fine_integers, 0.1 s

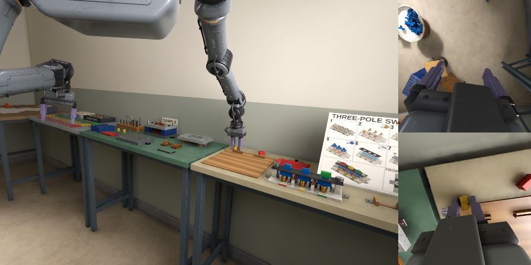R 569 -474 16, 14 -12 -98, -55 -83 2, 30. L 314 358 177, 10 20 -97, 38 -91 -15, 94. Base. Camera -573 -210 334, 98 -4 -21, -3 -100 5
56884,-47375,1627,29286,-8749,2585,2965,31400,35760,17691,-28977,-5618,-2088,9400,0,0,0

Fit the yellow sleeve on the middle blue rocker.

56901,-47401,1661,29287,-8744,2601,312,31405,35760,17695,-28976,-5618,-2090,9400,-3,4,-1
